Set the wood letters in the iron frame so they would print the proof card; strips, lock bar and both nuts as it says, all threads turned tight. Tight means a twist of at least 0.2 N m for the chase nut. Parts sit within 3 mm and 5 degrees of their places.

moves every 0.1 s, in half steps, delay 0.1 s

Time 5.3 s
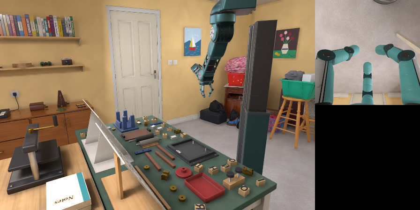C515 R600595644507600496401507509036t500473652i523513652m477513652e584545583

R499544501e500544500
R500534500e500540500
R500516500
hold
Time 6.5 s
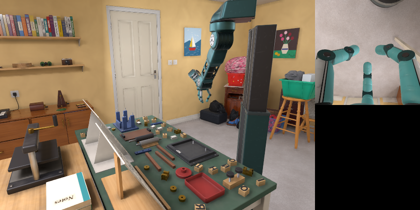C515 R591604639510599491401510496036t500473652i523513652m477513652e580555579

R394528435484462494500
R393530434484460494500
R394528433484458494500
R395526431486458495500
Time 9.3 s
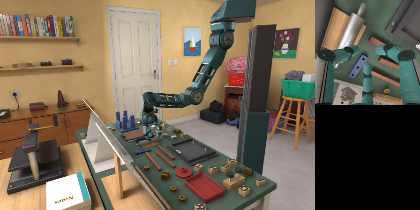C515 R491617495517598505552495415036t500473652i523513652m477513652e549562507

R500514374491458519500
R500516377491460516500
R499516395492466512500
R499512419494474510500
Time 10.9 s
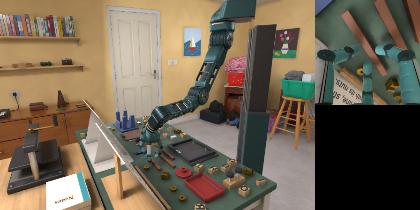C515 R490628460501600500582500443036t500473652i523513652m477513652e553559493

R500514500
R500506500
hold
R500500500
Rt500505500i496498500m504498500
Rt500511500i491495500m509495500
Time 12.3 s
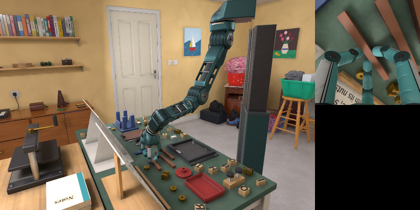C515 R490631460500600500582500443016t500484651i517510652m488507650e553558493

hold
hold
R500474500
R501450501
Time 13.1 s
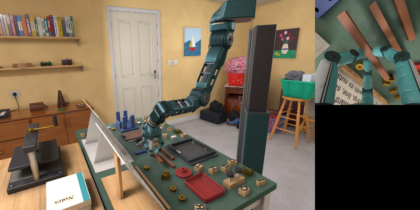C515 R495620462500600500582500443015t500485650i517510652m488507650e560564498

R605484548500496497500
R611496553499494499500
R611504553500494500500
R605510553501494501500
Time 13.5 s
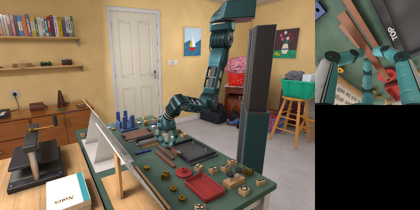C515 R517617472500600499584499446015t500485650i517510652m488507650e577572512

R583522542503494500500
R558532531501496499500
R529524515
hold
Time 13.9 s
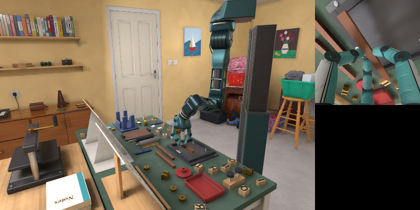C515 R533622480500600500586500449015t500485650i517510652m488507650e587574523

hold
R500500500
R501502499500500497500
R501508499498500490500
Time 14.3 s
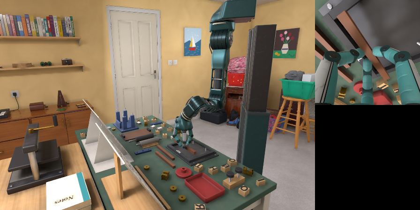C515 R533622480500600500586500449015t500485650i517510652m488507650e587574523

R501514499495502485500
R501516499495502488500
R499516501
R498510506499500499500
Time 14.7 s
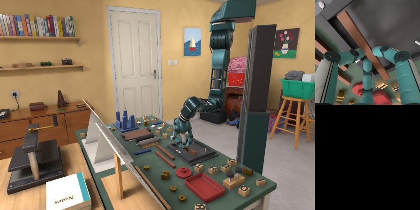C515 R533625479509600497585491448015t500485650i517510652m488507650e586574522

R496504510
R498504506503500503500
R500508500507500504500
R500512497509500505500
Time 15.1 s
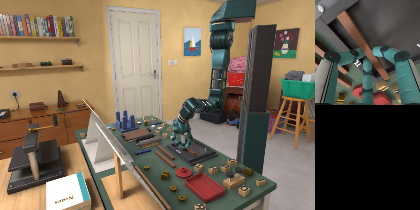C515 R533626481508600498585493448015t500485650i517510652m488507650e586574522

R501514496507500504500
R503512497
R501510499501500501500
hold
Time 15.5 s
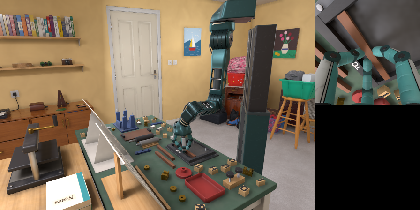C515 R533629480506600502585496448015t500485650i517510652m488507650e586574521

hold
hold
Rt500502499i490494495m504498498
Rt500497500i496498497m499501500
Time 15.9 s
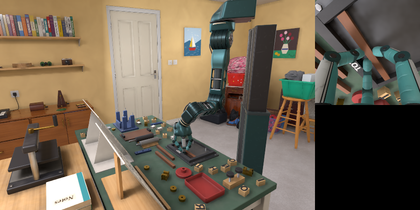C515 R533629480505600503585497448015t500485650i517510652m488507650e586574521

Rt500492502i502501499m492504502
Rt500491502i504502500m490505502
Rt500492503i504502501m490506503
Rt500496501m495503502
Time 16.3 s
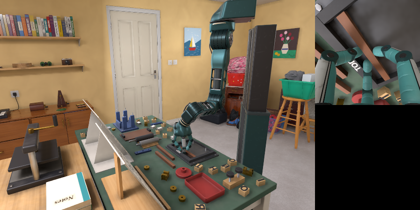C515 R533629480505600503585497448027t500478652i520511652m482510651e586574521

Rt500497501m495503502
hold
hold
R501498499491500513500t500493501i504502500m491505501
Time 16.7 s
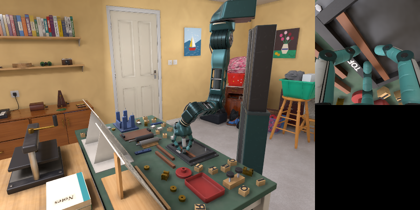C515 R533629480505600503585497448032t500475652i522512653m480512652e586574521

R504494501483500528500
R506490502481498534500t500496500m490506501
R506490502482498535500t500500499
R506492502481498534500m498501500
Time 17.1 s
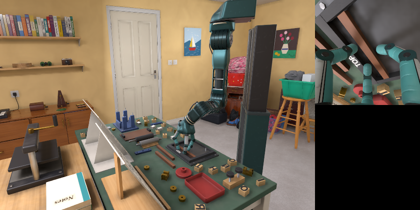C515 R533628480483598490585510449045t500469653i525514653m471517653e594574532

R504492501479498535500t500501500m502499500
R504492501479500535500m504498500
R504494501482500532500
R494496498488498519500
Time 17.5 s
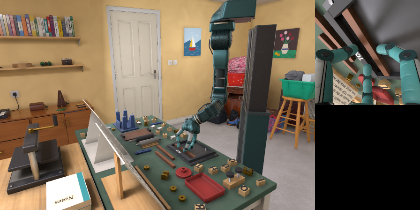C515 R534626480459589477581524447043t500470653i525515653m473515653e597572544

R482498490
R477500487499500501500
R477502487
R482500490
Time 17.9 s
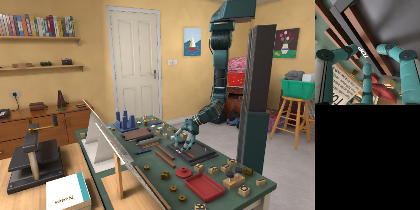C515 R529625478457587475581525447042t500470653i525515653m474515653e597573542

R490500494
R493500496
R494500498
R501498501
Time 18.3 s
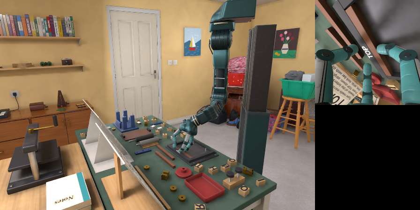C515 R528625477457587475581525447043t500470653i526515653m474515653e597573540

R507498504
R507498504
hold
hold
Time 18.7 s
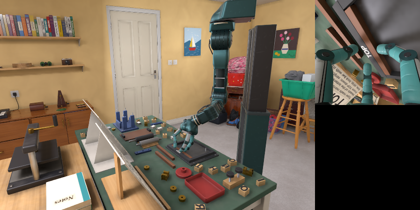C515 R529625477457587475581525447043t500470653i526515653m474515653e597573541

hold
R500480500
R499460504503502500500t500498500i502501500m499501500
R487458523507506501500
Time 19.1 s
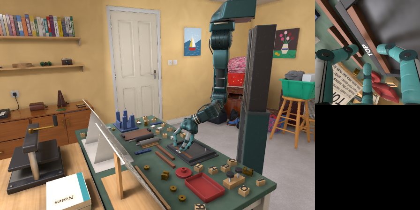C515 R529621478457587476581525447043t500470653i526515653m474515653e597573541

R473468546511512502500
R456476576518518500500
R446482597523522499500
R441490608523522499500
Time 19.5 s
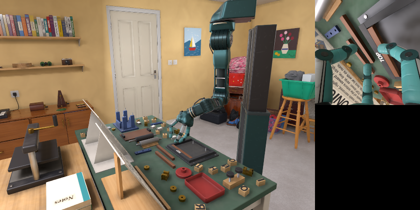C515 R522616490455589488575531442046t500468653i527516653m473516653e599573540

R443496612521522497500
R444500614521522497500
R444502614521522497500
R444504614520522499500
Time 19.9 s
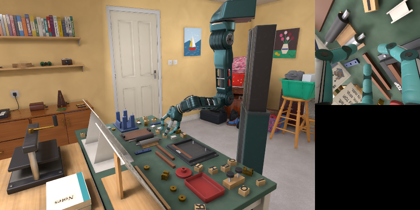C515 R510615514457590508567538436046t500468653i528516653m473516653e602573535

R444504614518522497500
R446504615517522496500
R447502616515520498500
R449502618514518496500
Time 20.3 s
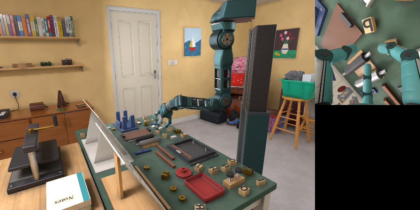C515 R498616542463589527557544431046t500468653i528516653m473516653e594574527

R450502619510518495500
R450502619507516495500
R452502620505514497500
R453500619505512497500
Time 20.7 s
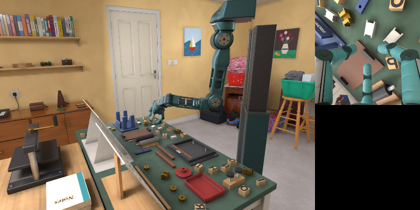C515 R488616567471589535550546427046t500468653i528516653m473516653e580574527

R455500620504512496500
R456502622501510496500
R457506617500508497500
R466508598500506497500
